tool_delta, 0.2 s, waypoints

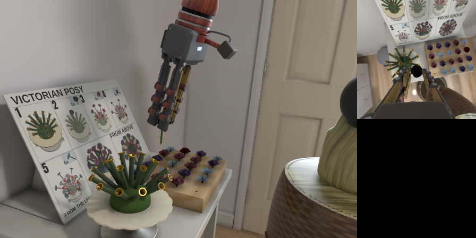R -16 141 569, -22 97 12, 49 0 87, 34. Base. Camera 390, 2 25 97, 100 -7 0

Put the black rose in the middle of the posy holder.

R521455494504501489497 B500500500
